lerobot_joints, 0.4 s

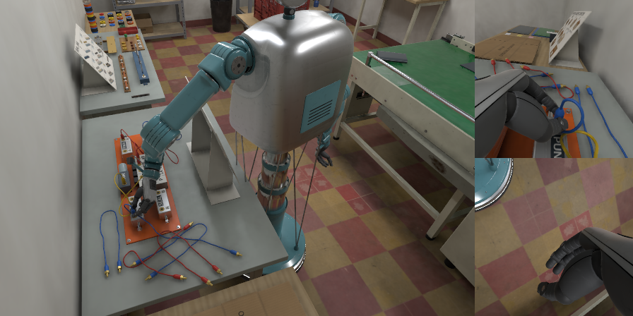R joints -14 15 -1 33 0 -23 1, -22 -416 603, -68 -22 -70, 73 -11 -67, 25, tips 15 27 124, 21 67 125, 4 67 126. L joints -3 61 -47 80 -147 95 45, 98 623 868, 0 76 -65, 100 -1 -2, 0, tips 17 -35 123, 17 -56 125, 6 -44 64. Torso joints 470. Base. Camera -697 800 1795, 57 -48 -67, -63 -78 2
{"right_j1.pos": -14.1, "right_j2.pos": 14.6, "right_j3.pos": -1.5, "right_j4.pos": 33.0, "right_j5.pos": 0.2, "right_j6.pos": -23.3, "right_j7.pos": 1.1, "right_grip.pos": 26, "right_thumb_x.pos": 15.1, "right_thumb_y.pos": 26.8, "right_thumb_z.pos": 124.1, "right_index_x.pos": 21.1, "right_index_y.pos": 66.5, "right_index_z.pos": 125.2, "right_middle_x.pos": 4.2, "right_middle_y.pos": 67.2, "right_middle_z.pos": 125.6, "left_j1.pos": -2.6, "left_j2.pos": 61.3, "left_j3.pos": -47.4, "left_j4.pos": 80.1, "left_j5.pos": -146.6, "left_j6.pos": 95.4, "left_j7.pos": 44.6, "left_grip.pos": 0, "left_thumb_x.pos": 16.7, "left_thumb_y.pos": -35.3, "left_thumb_z.pos": 123.2, "left_index_x.pos": 16.6, "left_index_y.pos": -56.2, "left_index_z.pos": 125.0, "left_middle_x.pos": 6.4, "left_middle_y.pos": -43.8, "left_middle_z.pos": 63.8, "t1.pos": 469.7, "forward.pos": 0.0, "left.pos": 0.0, "turn_left.pos": 0.0}

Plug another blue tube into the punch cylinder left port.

{"right_j1.pos": -13.9, "right_j2.pos": 14.7, "right_j3.pos": -1.6, "right_j4.pos": 32.6, "right_j5.pos": 0.6, "right_j6.pos": -23.1, "right_j7.pos": 0.8, "right_grip.pos": 26, "right_thumb_x.pos": 15.2, "right_thumb_y.pos": 26.7, "right_thumb_z.pos": 124.2, "right_index_x.pos": 21.0, "right_index_y.pos": 66.7, "right_index_z.pos": 125.3, "right_middle_x.pos": 4.2, "right_middle_y.pos": 67.4, "right_middle_z.pos": 125.0, "left_j1.pos": -2.1, "left_j2.pos": 60.2, "left_j3.pos": -47.6, "left_j4.pos": 78.8, "left_j5.pos": -147.0, "left_j6.pos": 94.5, "left_j7.pos": 44.3, "left_grip.pos": 0, "left_thumb_x.pos": 20.3, "left_thumb_y.pos": -68.4, "left_thumb_z.pos": 107.1, "left_index_x.pos": 23.5, "left_index_y.pos": -22.0, "left_index_z.pos": 104.9, "left_middle_x.pos": 6.4, "left_middle_y.pos": -44.6, "left_middle_z.pos": 63.2, "t1.pos": 469.3, "forward.pos": 0.1, "left.pos": 0.4, "turn_left.pos": 0.0}
